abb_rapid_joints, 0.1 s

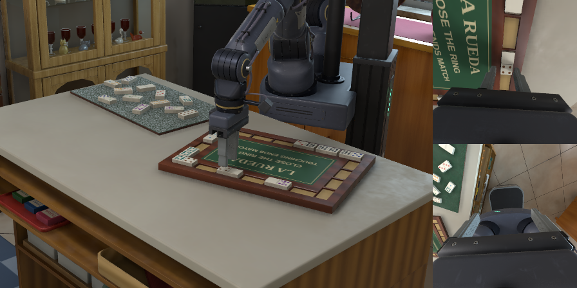R joints -52 16 -2 91 -12 89 52, 308 3 316, 0 0 -100, 0 -100 0, 110. L joints 107 33 28 66 -18 64 92, 50 743 55, 0 0 -100, 13 99 0, 37. Torso joints 482. Base. Camera -447 2178 713, 32 -87 -38, -93 -35 3
T_ROB_R: MoveAbsJ [-52.2,15.8,-2.0,90.7,-12.1,89.3,52.1], vmax, fine, tool0;
T_ROB_R: g_MoveTo 110.0;
T_ROB_L: MoveAbsJ [107.2,33.4,27.8,66.3,-18.1,63.7,91.7], vmax, fine, tool0;
T_ROB_L: g_MoveTo 36.7;
Set_torso [482.5];
Set_base [0.0,0.0,0.0];

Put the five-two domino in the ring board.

T_ROB_R: MoveAbsJ [-52.2,15.8,-2.0,90.5,-12.1,89.5,52.1], vmax, fine, tool0;
T_ROB_L: MoveAbsJ [106.3,30.1,29.5,71.5,-18.9,62.4,94.8], vmax, fine, tool0;
Set_torso [481.2];
